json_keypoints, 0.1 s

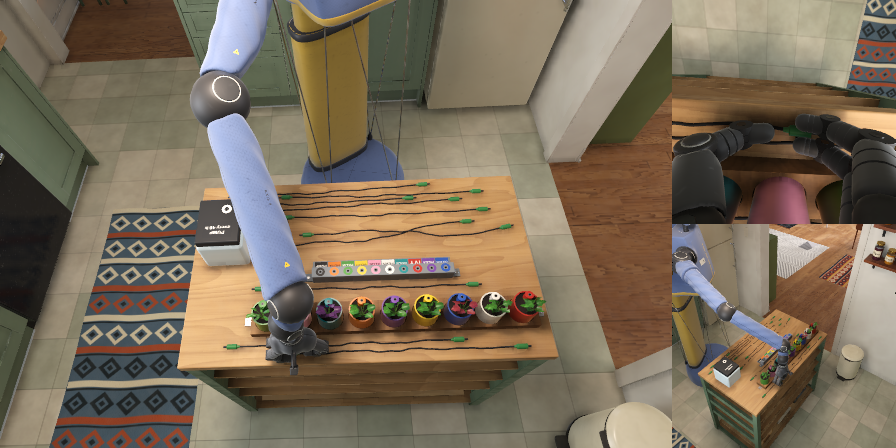R 868 -709 886, 0 -1 -100, -50 -87 1, 23, tips 0 -23 158, 15 22 160, -15 22 159. Base. Camera 1196 -735 2071, -45 23 -87, 52 85 -4
{"arm": {"points": [868.6, -707.9, 1005.9, 878.9, -690.2, 885.8, 857.7, -727.2, 886.1], "thumb": [0.0, -23.0, 158.3], "index": [15.2, 22.1, 159.5], "middle": [-15.2, 22.0, 159.5]}, "base": [0.0, 0.0, 0.000]}

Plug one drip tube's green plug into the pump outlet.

{"arm": {"points": [868.9, -707.4, 1007.3, 879.1, -689.6, 887.2, 857.8, -726.9, 887.5], "thumb": [0.0, -23.1, 158.1], "index": [15.2, 22.4, 159.7], "middle": [-15.2, 22.5, 159.7]}}
